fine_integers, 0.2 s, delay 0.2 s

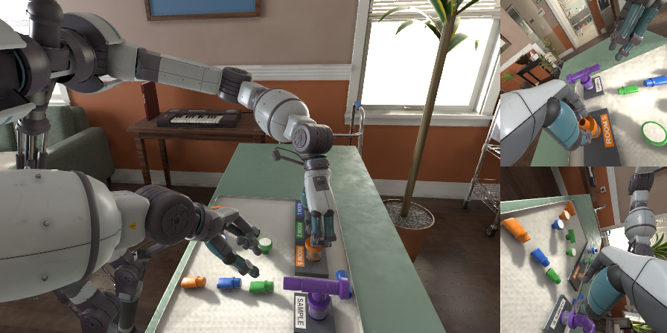R 630 -238 148, 64 -1 -77, 1 100 0, 24, tips 21 27 153, 22 89 155, 9 54 93. L 769 -82 99, 0 1 -100, -29 96 1, 30, tips 21 -33 153, 30 -83 154, 5 -83 154. Base. Camera 702 -713 592, -14 89 -43, 99 14 -3
63041,-23784,14831,94,24431,-48,2442,2103,2672,15316,2216,8886,15486,882,5423,9283,76852,-8218,9906,4621,-31040,-112,2955,2086,-3285,15260,2972,-8251,15438,550,-8308,15429,0,0,0

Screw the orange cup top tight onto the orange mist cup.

63035,-23804,14758,97,24438,-53,2478,2104,2668,15331,2217,8829,15496,879,5431,9234,76846,-8569,9936,12212,-28944,20,2997,2098,-3265,15264,2974,-8245,15440,552,-8378,15433,1,-7,2
